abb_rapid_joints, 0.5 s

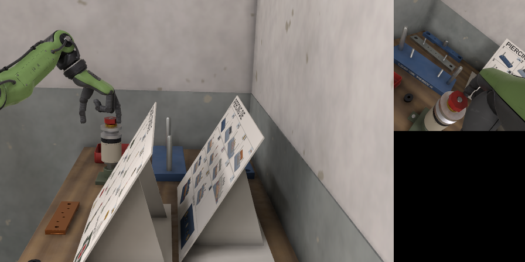R joints 2 30 116 -94 55, 453 -361 181, 1 0 -100, 65 -76 0, 53, tips 15 2 125, 13 97 125, 6 43 74, -10 40 66. Torso joints 885. Base. Camera -558 -1368 518, 80 54 -25, 57 -82 3
MoveAbsJ [1.7,29.6,116.0,-94.4,55.3], vmax, fine, tool0;
g_MoveTo 52.9;
Set_thumb [14.8,2.1,124.7];
Set_index [13.1,96.8,124.7];
Set_middle [6.5,43.2,74.3];
Set_ring [-10.0,40.4,65.8];
Set_torso [884.8];
Set_base [0.0,0.0,0.0];

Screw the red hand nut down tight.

MoveAbsJ [5.5,28.6,111.5,-91.7,40.0], vmax, fine, tool0;
g_MoveTo 39.2;
Set_thumb [14.9,8.3,124.7];
Set_index [15.0,93.4,125.5];
Set_middle [6.5,43.2,73.3];
Set_ring [-10.0,40.4,64.8];
Set_base [0.0,0.0,0.1];
